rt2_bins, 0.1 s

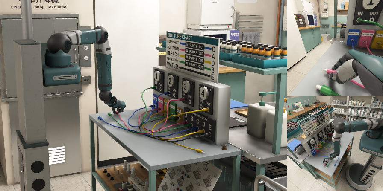R 492 368 20, 4 64 -77, 100 -6 0, 3, tips 15 34 124, 16 59 125, 6 45 63. Camera -392 -2022 707, 40 89 -22, 91 -41 0

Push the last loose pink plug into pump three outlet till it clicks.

0 128 127 137 128 128 128 255 128 128 128 128 128 128 128 128 128
